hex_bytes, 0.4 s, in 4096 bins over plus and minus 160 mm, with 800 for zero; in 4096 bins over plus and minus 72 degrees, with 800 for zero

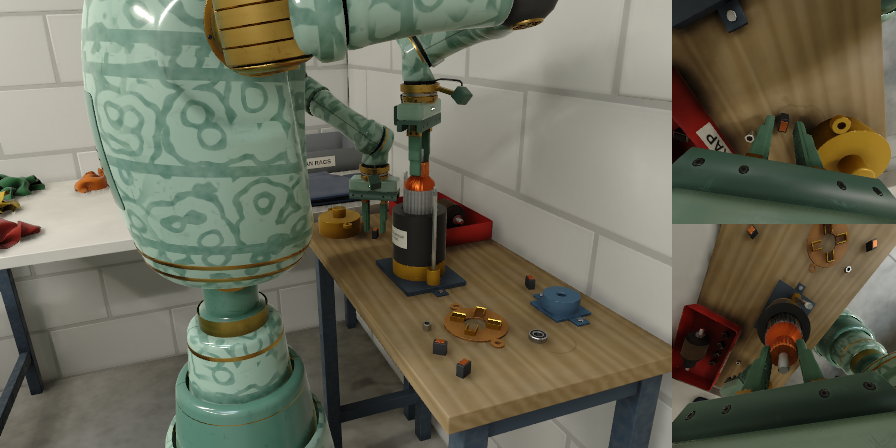R 146 239 955, 0 100 -1, -47 -1 -89, 33. L 74 435 1165, -1 100 0, -96 -1 29, 27. Base. Camera 1243, -2 34 94, 100 4 0

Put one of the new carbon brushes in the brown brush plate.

7F97FEA2580880C7F3FF68037FD82E7FB8037FFFFF800800800
